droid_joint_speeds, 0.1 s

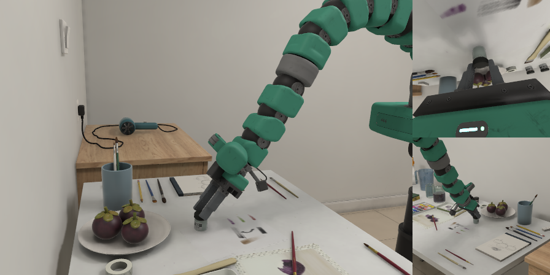R joints -4 24 0 20 0 -4 0, 783 51 48, 62 4 -78, -7 100 0, 32. Torso joints 411. Camera 994 745 385, -29 -93 -22, -96 29 3

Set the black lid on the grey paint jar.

[0.00, 0.00, 0.00, -0.01, -0.02, 0.01, 0.02, 0.62, 0.000]
